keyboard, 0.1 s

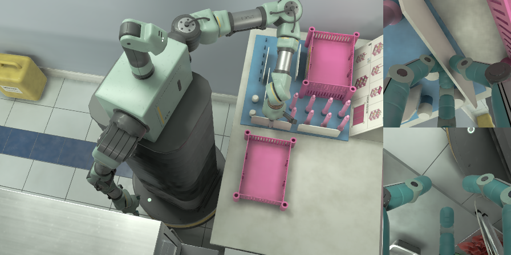R -452 1949 420, 1 100 8, 100 0 -1, 40, tips 0 -28 147, 24 14 147, -24 14 147. L 196 1499 667, 0 100 0, -25 0 -97, 4, tips 0 12 147, 8 -5 147, -8 -5 148. Base. Camera 2428, -8 92 39, 100 8 0

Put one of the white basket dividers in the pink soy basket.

L> a1 r10 x4 thumb 0 -4 -1 index -4 2 -2 middle 1 0 -2
